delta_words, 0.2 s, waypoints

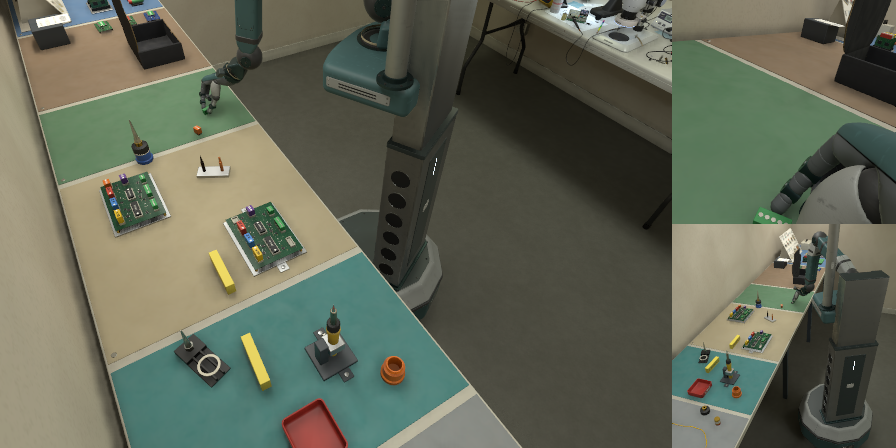R -409 829 1235, -33 87 -36, -73 0 68, 6, tips 15 32 124, 15 63 125, 6 43 74. Base. Camera 849, 1 75 66, 100 -1 0

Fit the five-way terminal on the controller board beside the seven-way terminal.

R left 1 close 5t500504500i501496500m500500500 B500500500
